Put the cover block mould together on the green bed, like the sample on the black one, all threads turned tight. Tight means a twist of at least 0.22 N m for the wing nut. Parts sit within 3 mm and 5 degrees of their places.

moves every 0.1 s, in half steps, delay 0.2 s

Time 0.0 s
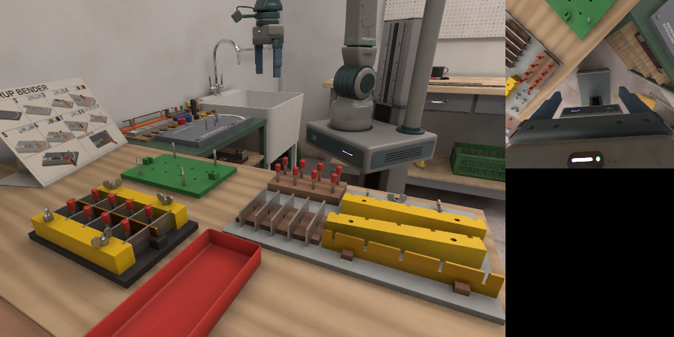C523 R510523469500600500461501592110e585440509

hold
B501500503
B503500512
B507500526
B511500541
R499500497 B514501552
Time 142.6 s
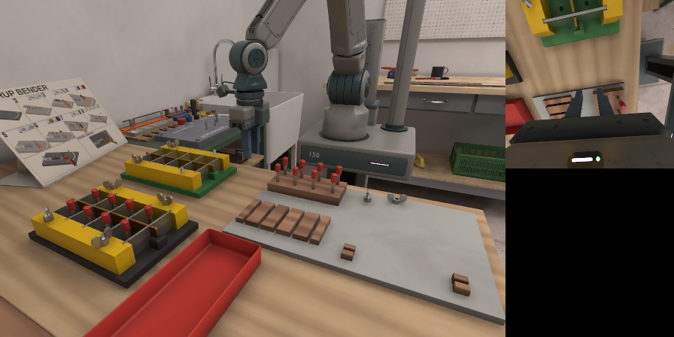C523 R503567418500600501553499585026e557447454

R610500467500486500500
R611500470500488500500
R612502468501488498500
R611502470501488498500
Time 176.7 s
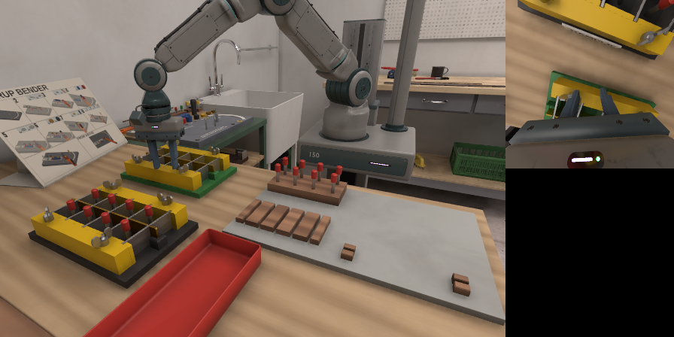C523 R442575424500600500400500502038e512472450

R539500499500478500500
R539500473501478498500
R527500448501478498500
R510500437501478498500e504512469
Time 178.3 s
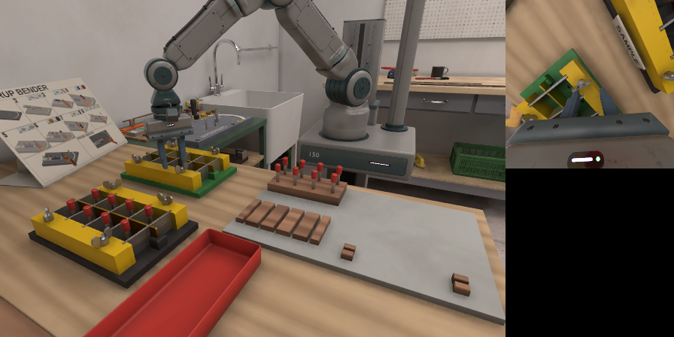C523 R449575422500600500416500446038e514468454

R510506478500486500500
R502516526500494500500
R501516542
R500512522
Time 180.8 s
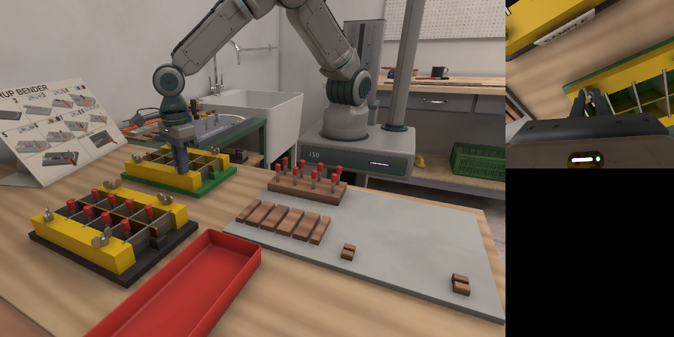C523 R451578422500600501445499584016e521470440

R500500500500484500500
hold
hold
hold
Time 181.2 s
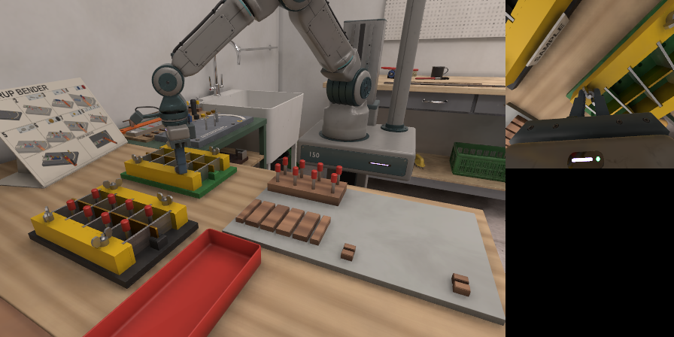C523 R451578422501600501453500588016e521471440

hold
R500500500500498500513
hold
hold
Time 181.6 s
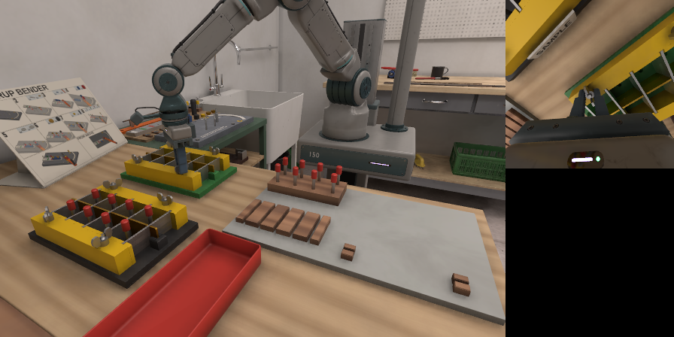C523 R451578422501600500452500588027e521471440

hold
R500496500
R500484500
R503468499
R510452499500498500500
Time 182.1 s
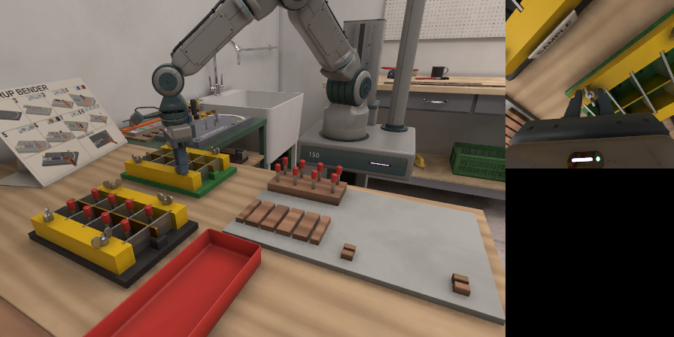C523 R451577422501600501452500588028e522470440

R524446499500494500500
R555454496500486500500
R585466494500478500500
R604478492500470500500
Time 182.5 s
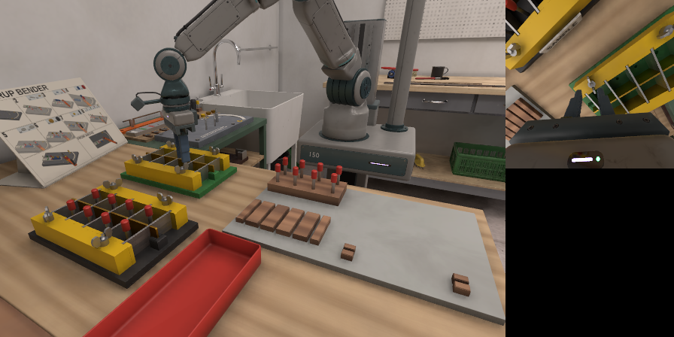C523 R456568421501600500448500585028e528463443

R606486491500468500500
R608492489500468500500
R609492490500468500500
R609492490500468500500
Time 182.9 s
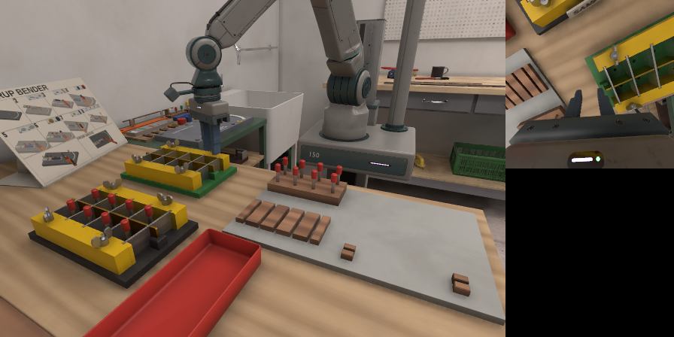C523 R478564420500600500431500572028e542453449

R608494492501468498500
R606496491501470498500
R602502491498472499500
R588512493498480499500
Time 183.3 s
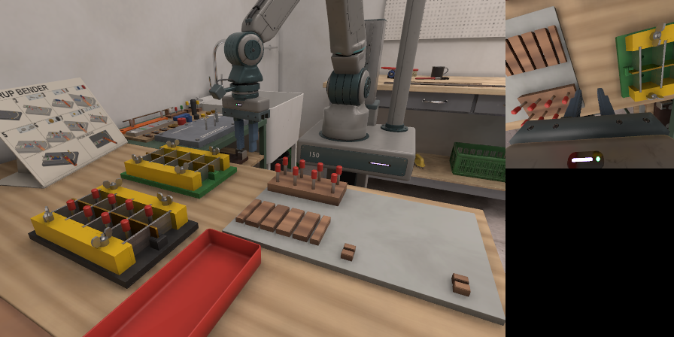C523 R500563418499600501416499555028e554446457

R565522495501490498500
R537530495501496498500
R514532497
R502522501
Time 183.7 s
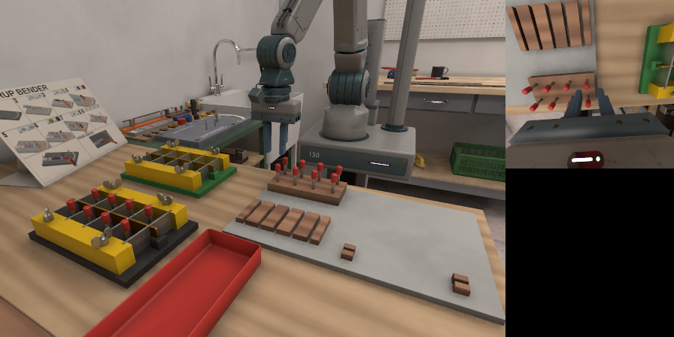C523 R514567417500600500411500546028e559445459

hold
R500502500
hold
hold
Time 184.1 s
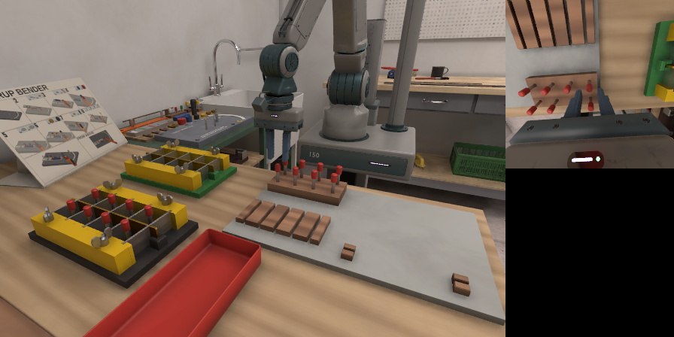C523 R514570417500600500411500546028e558445457

hold
hold
R498510499
R499522497500502500500
R499532497
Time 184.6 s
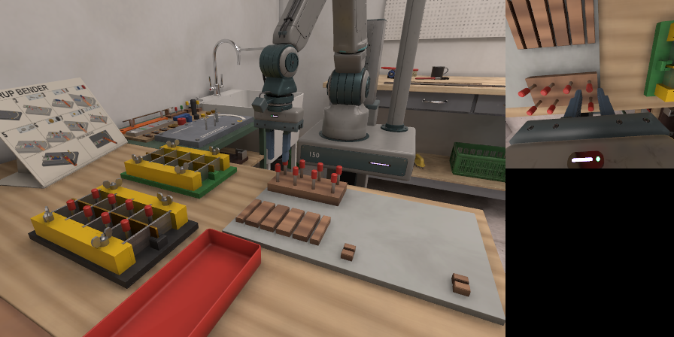C523 R514570417500600500411500546028e557446456

R499532497
R500520500
R500508500
hold
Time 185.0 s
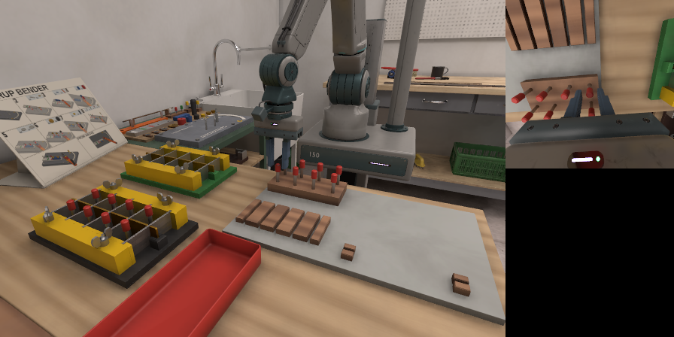C523 R514576417500600500412500547028e555448452

hold
hold
R500500500498500499472
hold
R499500502500500500500
